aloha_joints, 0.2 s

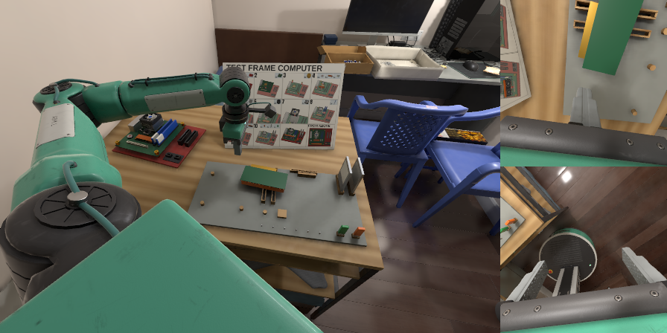R joints 113 56 -91 124 -69 98 -111, 442 -236 283, 0 0 -100, 0 -100 0, 110. L joints 66 76 -66 120 85 -94 -18, 466 395 115, 0 1 -100, -88 -47 -1, 0. Torso joints 602. Base. Head 40 47. Camera 115 52 572, 52 44 -73, 64 -77 0
[1.155, 1.320, -1.149, 2.103, 1.484, -1.636, -0.318, 0.00, 1.977, 0.980, -1.591, 2.163, -1.204, 1.705, -1.936, 1.00, 0.602, 0.000, 0.000, 0.000, 0.697, 0.822]

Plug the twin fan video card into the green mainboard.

[1.161, 1.290, -1.148, 2.104, 1.481, -1.650, -0.299, 0.36, 1.976, 0.980, -1.591, 2.162, -1.205, 1.705, -1.938, 1.00, 0.602, 0.000, 0.000, 0.000, 0.697, 0.822]
